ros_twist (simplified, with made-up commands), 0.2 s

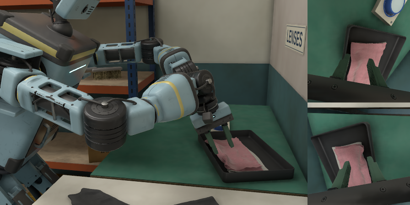R 652 -163 879, 37 6 -93, -91 -16 -38, 39. L 619 21 877, 37 6 -93, 91 15 38, 41. Base. Camera 541 -1067 1245, -10 96 -25, 100 10 -2

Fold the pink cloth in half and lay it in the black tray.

right_twist: {linear: {x: -0.127, y: -0.007, z: 0.168}, angular: {x: -0.05, y: 0.36, z: -0.04}}
right_gripper: {position: 0.060}
left_twist: {linear: {x: -0.132, y: -0.003, z: 0.171}, angular: {x: -0.06, y: 0.36, z: 0.00}}
left_gripper: {position: 0.060}
cmd_vel: {linear: {x: 0.000, y: 0.000}, angular: {z: 0.00}}
